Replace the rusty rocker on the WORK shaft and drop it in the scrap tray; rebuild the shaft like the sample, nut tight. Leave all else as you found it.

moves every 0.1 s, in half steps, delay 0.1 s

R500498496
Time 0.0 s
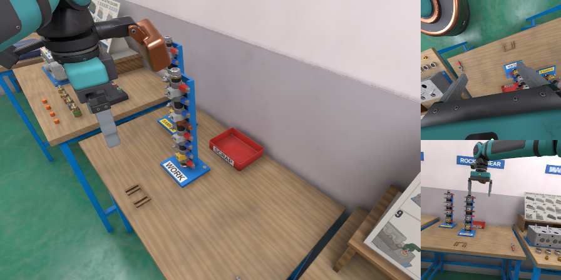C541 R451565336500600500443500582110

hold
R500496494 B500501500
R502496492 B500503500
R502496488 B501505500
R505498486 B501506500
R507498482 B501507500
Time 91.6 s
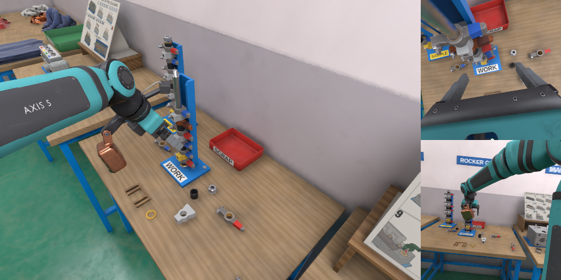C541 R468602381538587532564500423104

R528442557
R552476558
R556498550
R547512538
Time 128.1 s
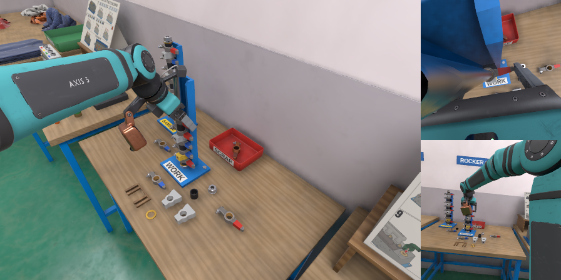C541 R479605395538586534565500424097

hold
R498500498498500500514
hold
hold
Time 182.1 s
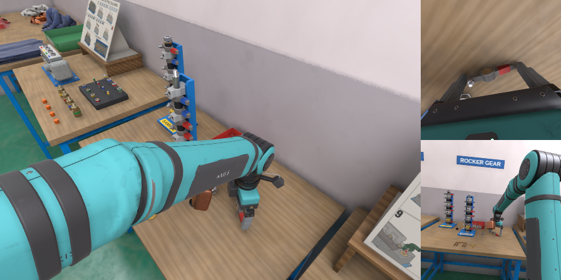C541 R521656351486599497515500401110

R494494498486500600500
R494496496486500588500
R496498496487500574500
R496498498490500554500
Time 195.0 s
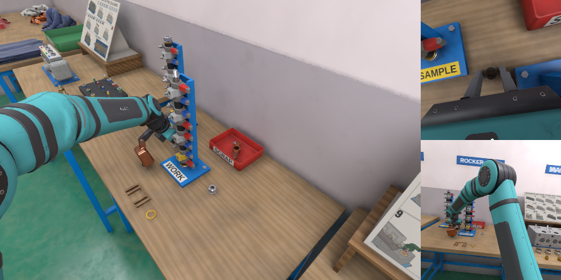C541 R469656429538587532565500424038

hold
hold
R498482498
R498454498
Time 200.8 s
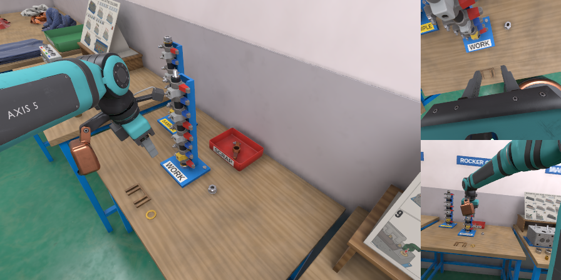C541 R459610364518597516565500424043

R487616437483500519500
R487616437483500519500
R486614443485500517500
R488608449487500516500
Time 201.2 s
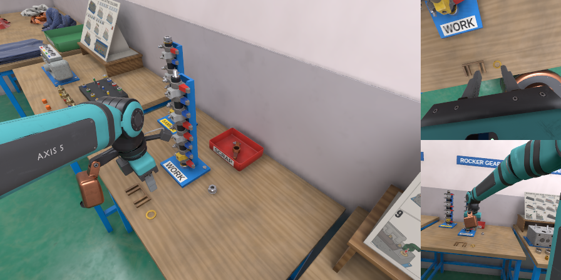C541 R456634352505600504565500424043

R493590464492500512500
R495566480
R498538492
R498516496
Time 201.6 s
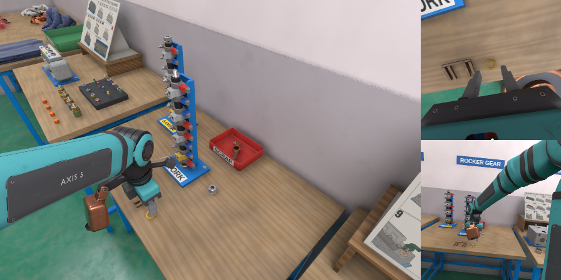C541 R455648348500600501565501424043

hold
hold
hold
R500514500498500500500
R500532500
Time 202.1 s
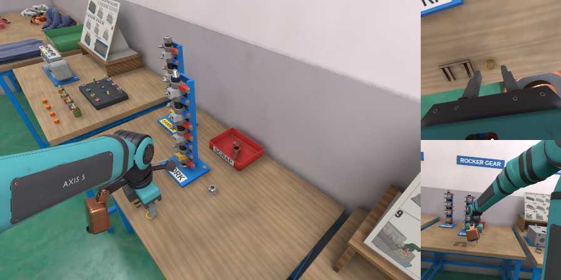C541 R455649348500600501565500424043

R500542500
R498534498
R498522496
R498514496
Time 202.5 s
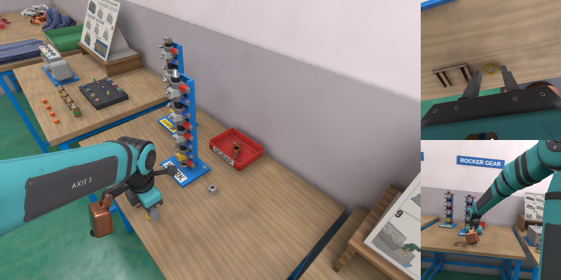C541 R455655348500600500565500424043

R500506498
hold
hold
R500498498500500500460
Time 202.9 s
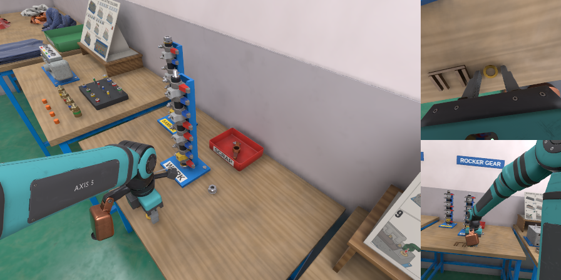C541 R455658348500600500565500424043

R500498498500500500460
R500498498500500500460
R500496498500500500490
R500492498500500500490
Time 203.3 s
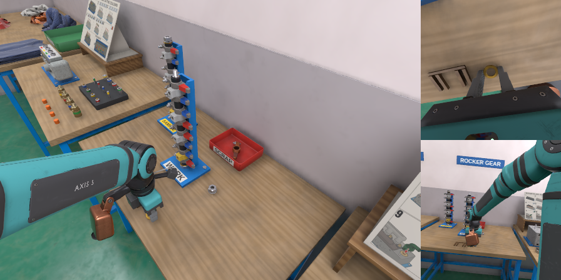C541 R455658348500600500565500424030

R500468498500500500490
R500436500
R500402510
R499382522
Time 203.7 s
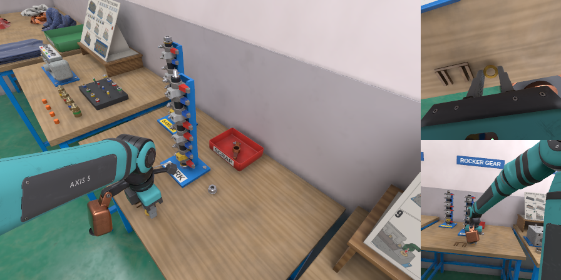C541 R455648348500600500565500424030

R501372536
R502372544
R502372548
R502374548
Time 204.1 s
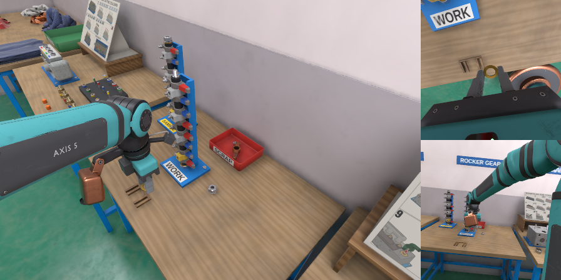C541 R455625356500600499565500424030

R502372548
R502372548
R504372548
R504372548
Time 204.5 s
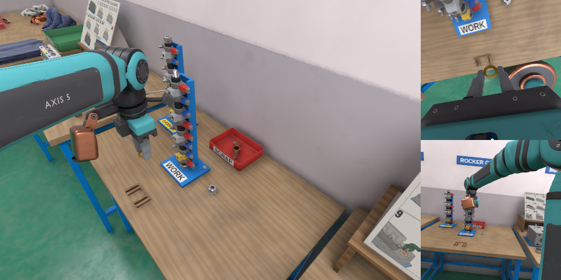C541 R455605364500600499565500424030

R512376553
R520378557
R533386563
R543392568
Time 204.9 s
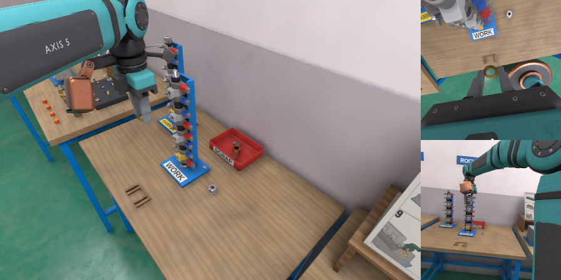C541 R458583374500600499565500424030

R557404572
R567412575
R571422575
R565434569
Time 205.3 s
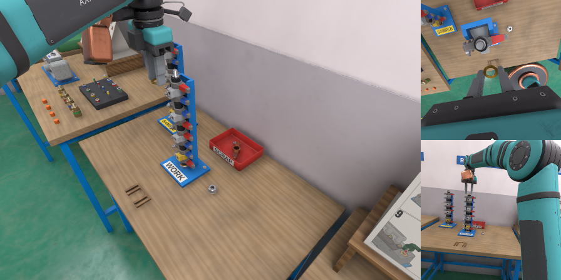C541 R470564389499600499565500424030

R548470550
R529504529
R512518510
hold
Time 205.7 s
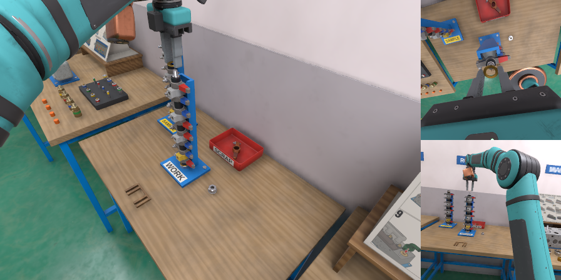C541 R476562396500600499565500424030

hold
hold
R502508498
R502516496
R500526496
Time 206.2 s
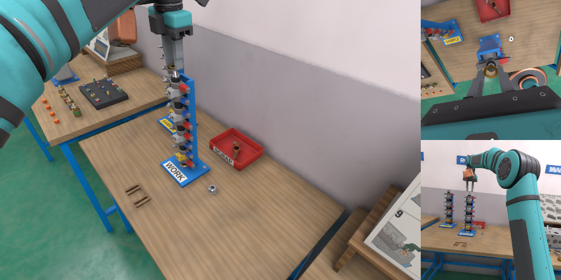C541 R477562396500600499565500424030

R498526496
R498522498
R500514498
R500506498
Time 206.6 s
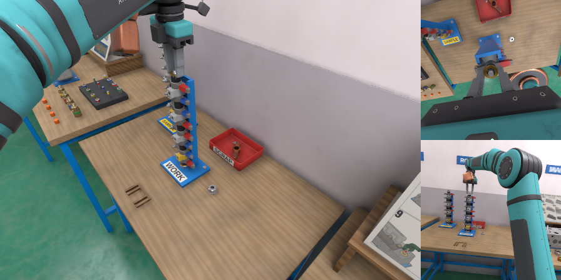C541 R477568396500600499565500424030

hold
hold
R500500498502500500515
R500500498502500500513
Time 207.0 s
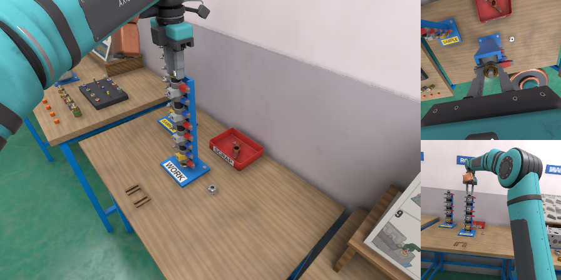C541 R477569396500600499565500424032

hold
hold
R498480496
R500454496
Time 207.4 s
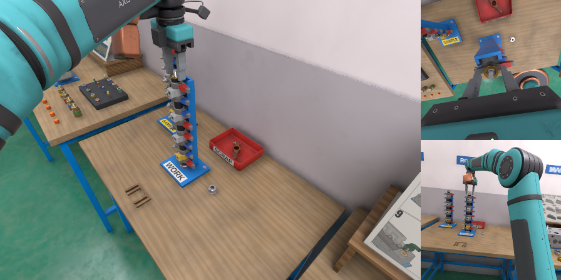C541 R477568396500600500565500424043

R513434482
R536432457500502500500
R559450430500506500500
R576472411500508500500
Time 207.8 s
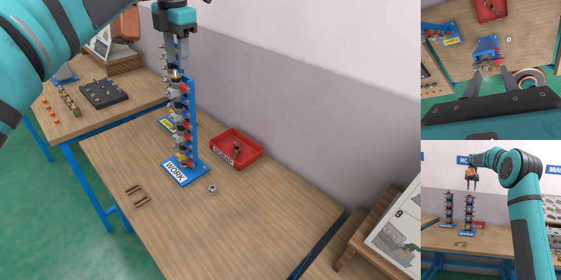C541 R481559392500600500565500424043

R582502405500508500500
R582528407500510500500
R569558421500510498500
R550590442500510498500
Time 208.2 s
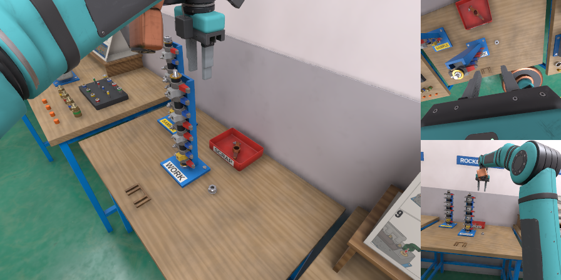C541 R497562374499600500560501420043

R529614467498510498494
R513626484498508500500
R504628496500508500500
R500628498500508500500
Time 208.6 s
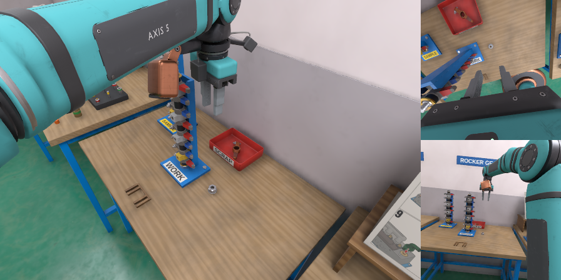C541 R501581370500600500556500417037

R500628498500508500500
R500628498500508500500
R500628498500508500500
R502628498500508500500
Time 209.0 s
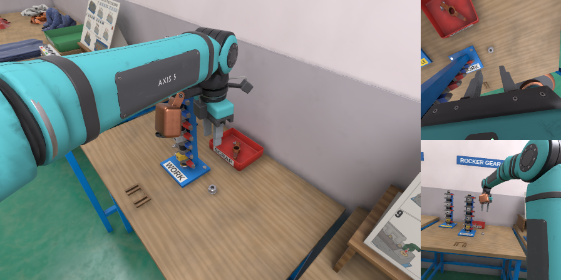C541 R501605370500600500551500414037

R502628498500508500500
R502628498502508500500
R500624498502508500500
R500614498
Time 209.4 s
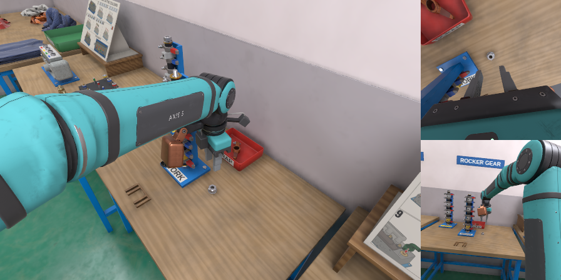C541 R501629371500600500547500412037

R500596498500504500500
R500568498
R498538498
hold
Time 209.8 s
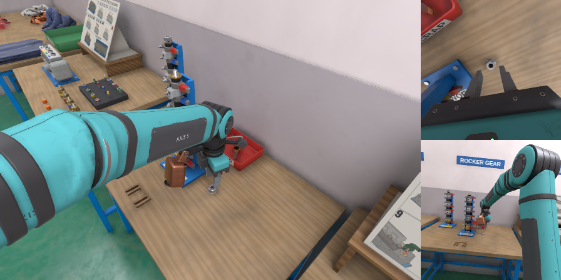C541 R501647371500600500544500410037

hold
R500498498
hold
hold
hold
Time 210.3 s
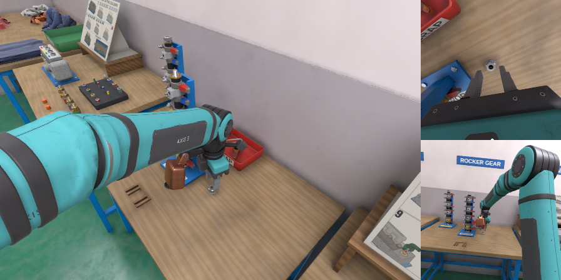C541 R501648371500600500545500410037

R500514498
R500530498500502498500
R500540498
R498534498
R498522496
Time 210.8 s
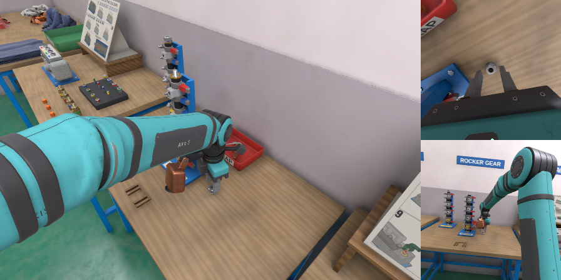C541 R501652371500600500544500410037

R498512498
R500504498
hold
hold
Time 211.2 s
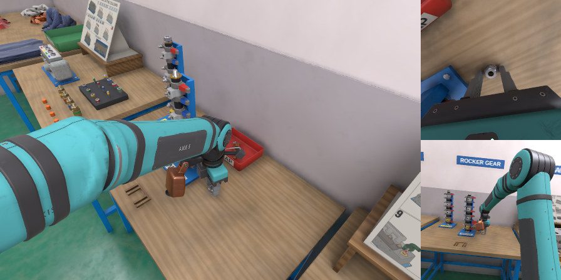C541 R501656371501600500544500410037

hold
R500496498500500500462
hold
hold
